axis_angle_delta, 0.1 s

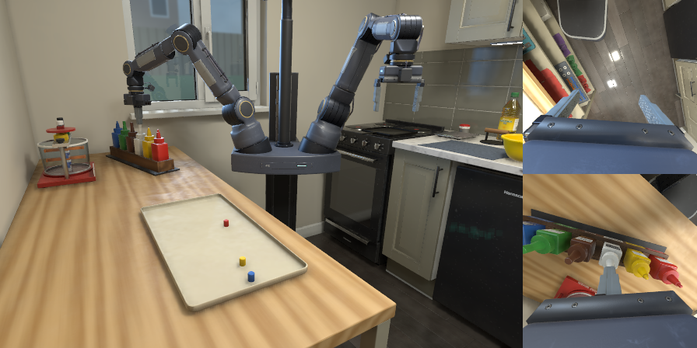R -3 -648 201, 0 -1 -100, 39 92 -1, 0. L 431 311 304, 0 0 -100, 0 100 0, 110. Base. Camera 1427 -101 395, -96 0 -29, 0 100 0

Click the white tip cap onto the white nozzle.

right position: 0.0 0.1 -0.8; rotation: 0.93 0.33 0.14 0.2
left position: 0.0 0.0 0.0; rotation: 1.00 0.02 -0.05 0.1
base: 0.0 0.0 0.0
